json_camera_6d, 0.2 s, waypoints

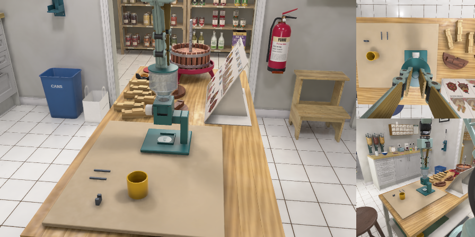R -45 -175 944, 0 89 45, 24 -43 87, 20. Camera 569, 1 -89 -45
{"arm": {"position": [-0.045, -0.175, 0.944], "rotation": [-0.972, -0.107, 0.211, 0.237, -0.434, 0.869], "gripper": 0.020}}

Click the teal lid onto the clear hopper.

{"arm": {"position": [-0.045, -0.177, 0.942], "rotation": [-0.972, -0.109, 0.210, 0.237, -0.434, 0.869], "gripper": 0.015}}
